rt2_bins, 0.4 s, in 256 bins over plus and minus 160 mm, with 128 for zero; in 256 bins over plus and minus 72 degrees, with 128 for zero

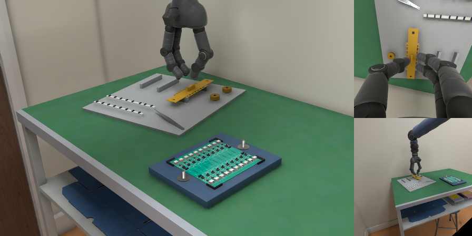R 905 60 856, -1 -1 -100, -41 91 0, 14, tips 0 -19 177, 15 17 178, -15 17 178. Camera 390 -819 1189, 43 80 -41, 87 -50 -5

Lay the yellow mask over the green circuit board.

0 129 131 125 128 128 128 233 128 128 128 128 128 128 128 128 128
